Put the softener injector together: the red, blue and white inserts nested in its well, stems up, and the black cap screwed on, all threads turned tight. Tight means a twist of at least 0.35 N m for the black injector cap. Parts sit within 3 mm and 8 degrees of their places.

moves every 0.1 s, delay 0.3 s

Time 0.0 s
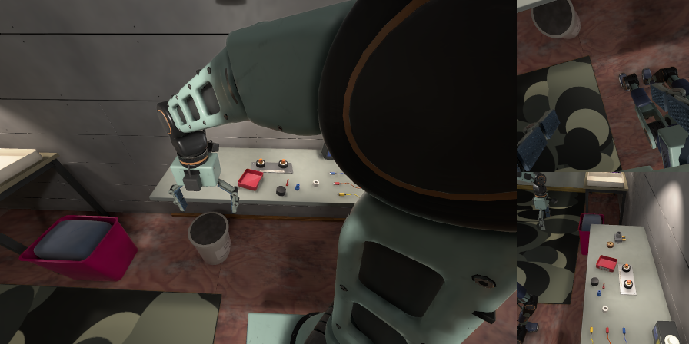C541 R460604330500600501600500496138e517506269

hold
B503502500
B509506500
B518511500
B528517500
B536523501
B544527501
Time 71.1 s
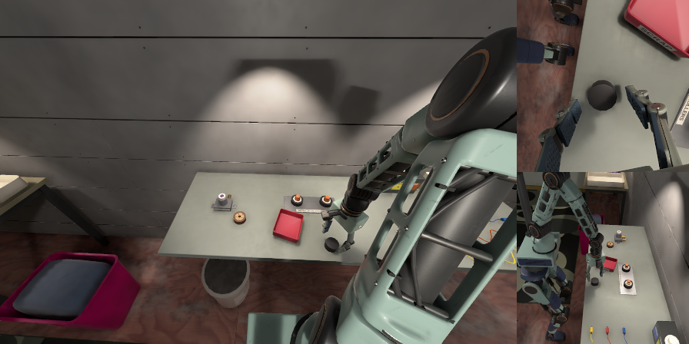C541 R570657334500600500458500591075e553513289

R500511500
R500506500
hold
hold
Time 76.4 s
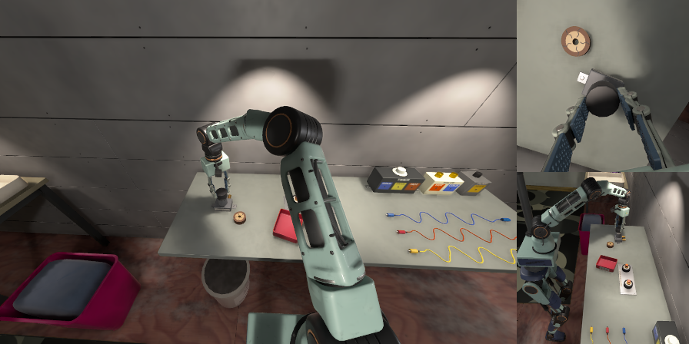C541 R454644386500600500417500444050e512544327

R501505500
R500505500
R499505500
R499505500
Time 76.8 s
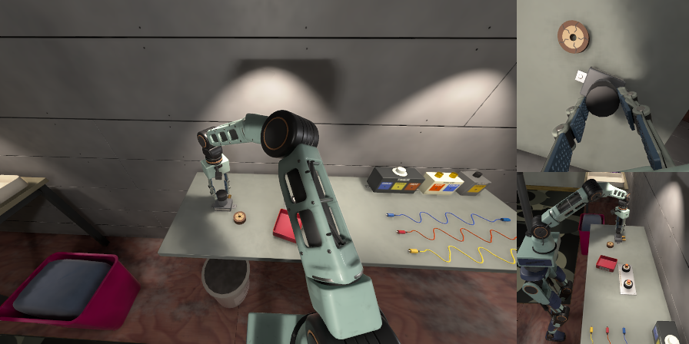C541 R454647386500600500418500443050e512545328

hold
hold
R500503499500523500500
R500503499500546500500
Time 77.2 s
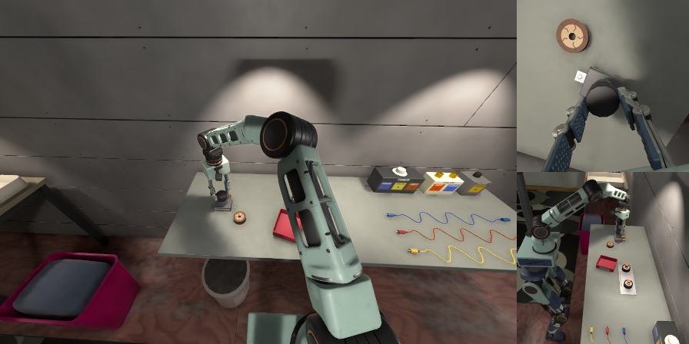C541 R454649386500600500417500443050e511546329

R500503499499553500500
R500503499499554500500
R499503499500555500500
R499503499499555500500
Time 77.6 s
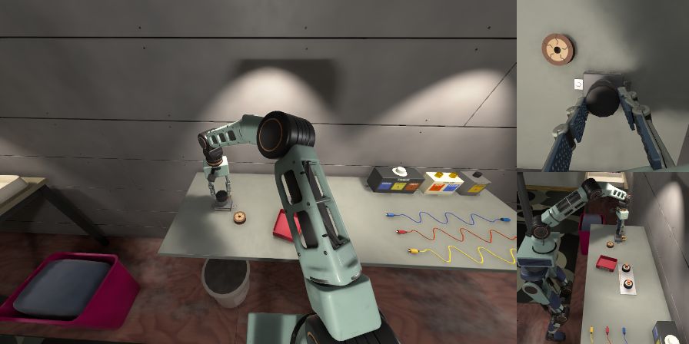C541 R454649387500600500400500494050e508544327

R499503499499554500500
R498503499499554499500
R498503499499554499500
R498503499499554499500
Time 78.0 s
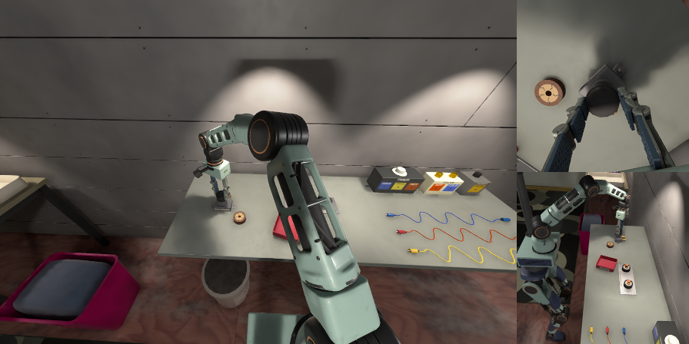C541 R454649387500600500428500569050e503542323

R498503500499554500500
R498503500499554500500e483501492
R498503500499555499500
R498503500499556500500
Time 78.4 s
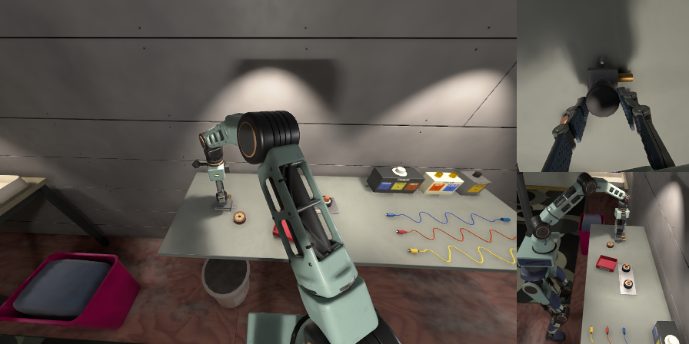C541 R454649386500600501501499600050e498540320

R498503501499555500500
R498503501498554500500
R498503501499554500500
R498503501499555500500
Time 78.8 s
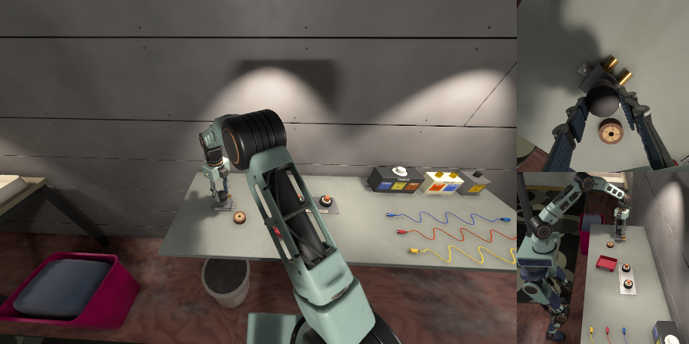C541 R454648386501600501574499567050e492540316

R499503502499555500500
R499503502499554500500
R499503502500554500500
R500503501500555500500
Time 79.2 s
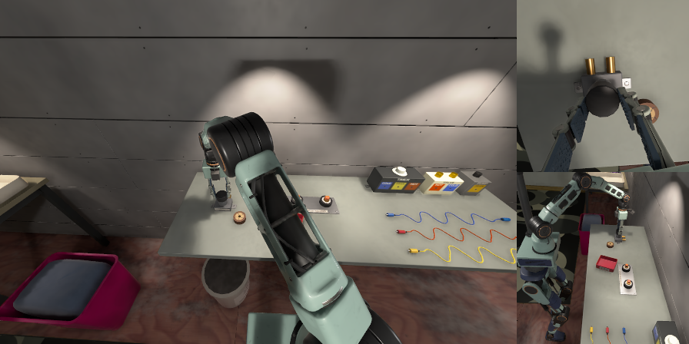C541 R454649386501600500600499492050e486541314

R500503501500555500500
R500503501500555500500
R500503501500554500500
R501503501499555499500
